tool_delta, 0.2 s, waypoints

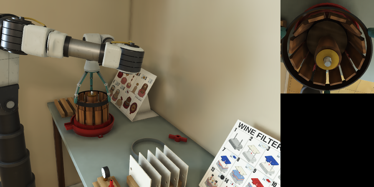R -225 497 1161, 0 100 -1, 25 -1 -97, 175, tips 0 -96 199, 81 47 199, -85 49 198. Base. Camera 674, 2 37 93, 100 -6 0

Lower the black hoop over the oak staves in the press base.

R500500519501500500490t499519505i475485506m527484507
